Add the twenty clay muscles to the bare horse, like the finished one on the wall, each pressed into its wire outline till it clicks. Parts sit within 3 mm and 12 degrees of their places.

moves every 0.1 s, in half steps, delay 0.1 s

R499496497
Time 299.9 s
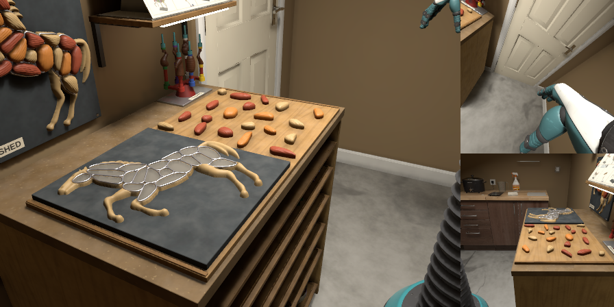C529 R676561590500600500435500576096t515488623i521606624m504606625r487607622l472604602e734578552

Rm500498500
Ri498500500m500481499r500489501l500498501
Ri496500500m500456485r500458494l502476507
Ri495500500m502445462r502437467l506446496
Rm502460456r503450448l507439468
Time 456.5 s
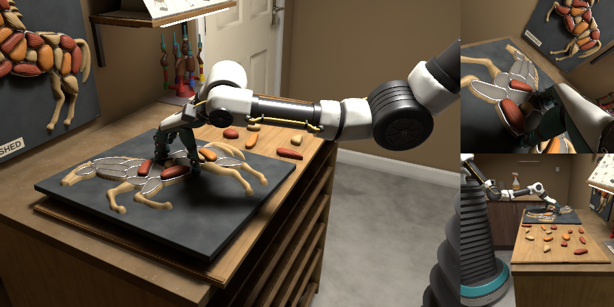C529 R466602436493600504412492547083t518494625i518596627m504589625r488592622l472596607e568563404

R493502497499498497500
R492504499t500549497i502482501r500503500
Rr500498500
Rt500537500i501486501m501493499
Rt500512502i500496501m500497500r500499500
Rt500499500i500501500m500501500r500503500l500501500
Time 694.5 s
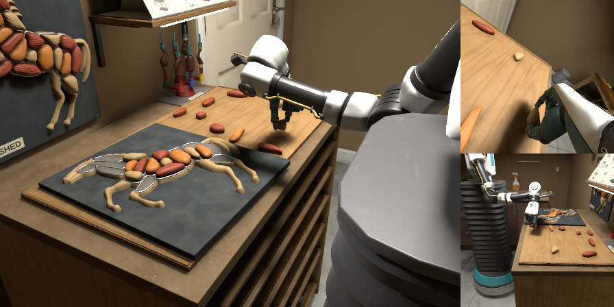C529 R530600484500600500562500578026t515516624i515572625m507544564r491541557l479541552e572566409

R498496495500498500500
R492494493500492500500r500502499l500501499
R483490489500480500500
R470488484500466500500
R457486479500452500500
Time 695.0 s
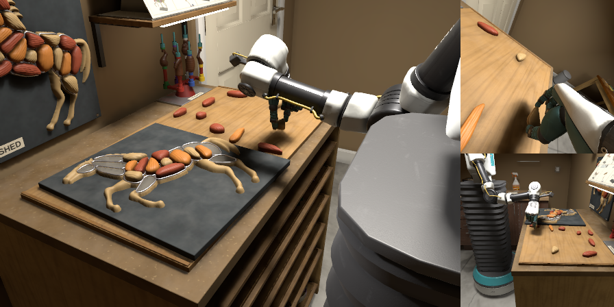C529 R529599483500600500558500581027t515516624i515572625m507545563r490543556l478542551e572567408

R445482475500440500500
R438478472502432501500
R437478469501430503500
R437478469499430502500
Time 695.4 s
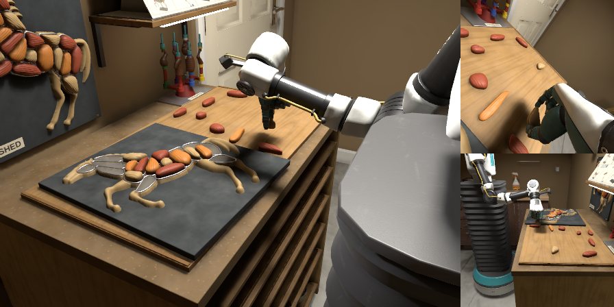C529 R519597479500600500525500597027t515516624i515572625m507545563r490543556l478542550e572569404

R437478469500428500500
R434480470500428500500
R436486471500428500500
R436490471499428502500
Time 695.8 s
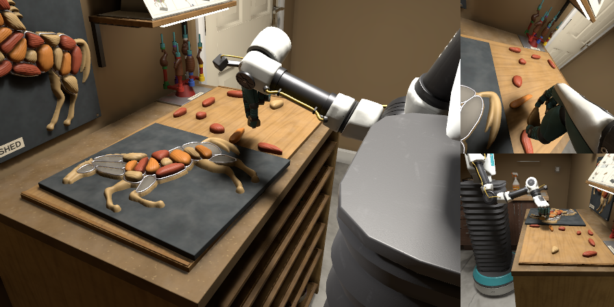C529 R507593474500600500479500598027t515516624i515572625m507545563r490543556l478542550e572570402

R437492469499428502500
R437494469501430503500
R436496471502428501500
R436498471500428500500
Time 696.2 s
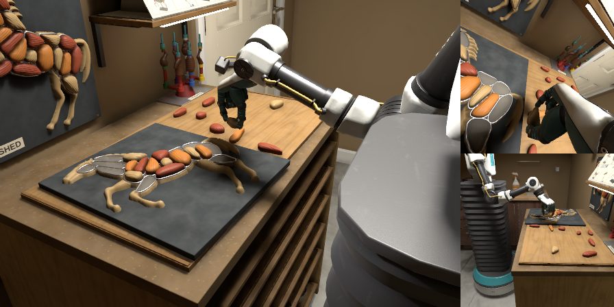C529 R495592469500600500437500578027t515516624i515572625m507545563r490543556l478542550e570569403

R436498471500428500500
R437500469500430500500
R437500469500430500500
R437500469499430502500
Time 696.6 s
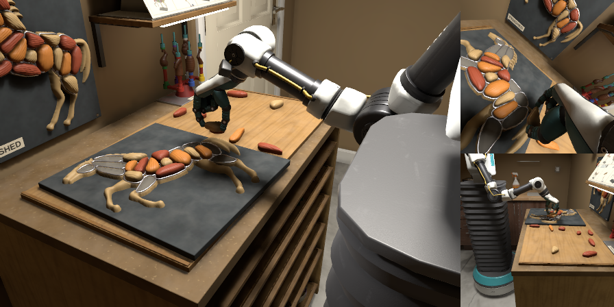C529 R483593463500600500409500541027t515516624i515572625m507545563r490543556l478542550e564566406

R438500472499430502500
R438502472500430500500
R444500472500436500500
R450500474500442500500
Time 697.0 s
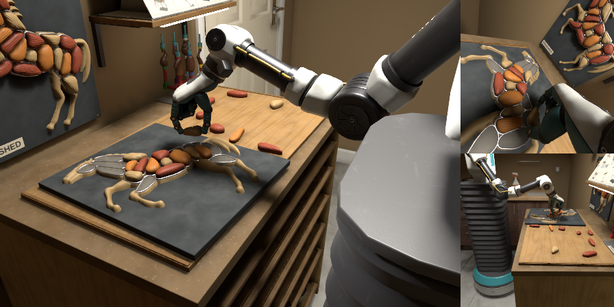C529 R471594458500600499400500496027t515516624i515572625m507545563r490543556l478542550e552560409

R461502479499454502500
R470502484501464503500
R481504488502476501500
R488504491502486501500
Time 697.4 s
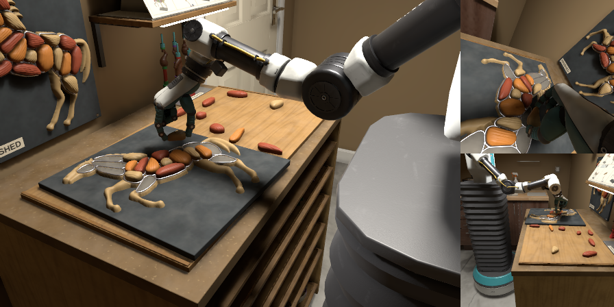C529 R462595454500600499407500464027t515516624i515572625m507545563r490543556l478542550e541551412

R496504494500494500500
R499504497
hold
hold
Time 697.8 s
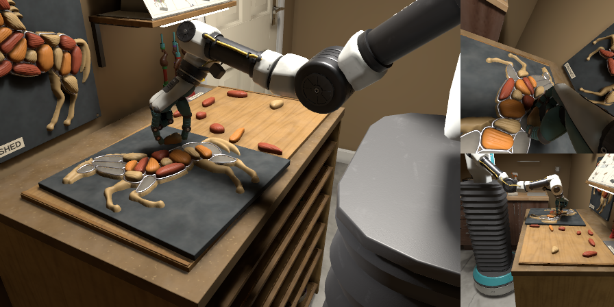C529 R461596454500600499409500458027t515516624i515572625m507545563r490543556l478542550e539549412

hold
R503506497500504500500
R503516497502506501500
R503524497
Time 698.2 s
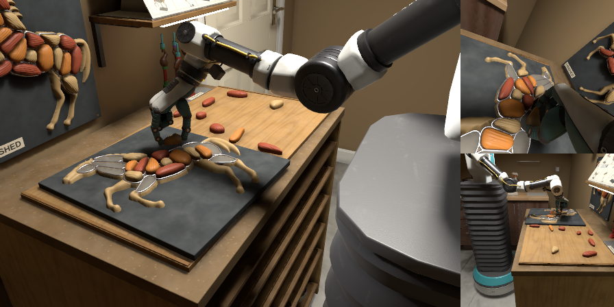C529 R461598454500600499409500459027t515516624i515572625m507545563r490543556l478542550e539549412

R501524496
R503520499
R501514498
R501506498
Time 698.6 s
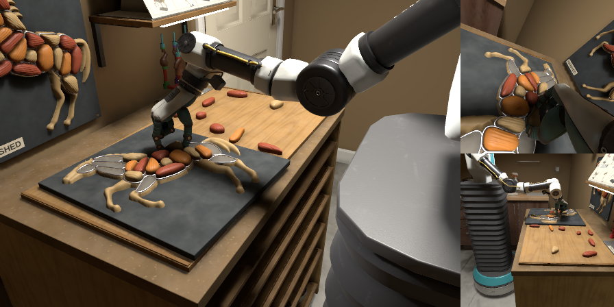C529 R461602454500600500408500460027t515516624i515572625m507545563r490543556l478542550e539550411

hold
hold
Rt500505500i500496500
Rt500499500i500499500
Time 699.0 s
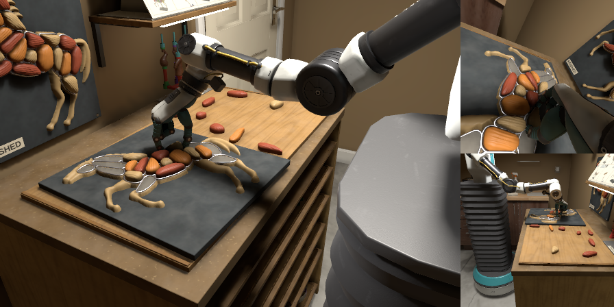C529 R461603454499600500408499461027t516516624i515571625m507545563r490543556l478542550e539550411

Rt500498500i500502500
Rt500496500i500504500
hold
hold
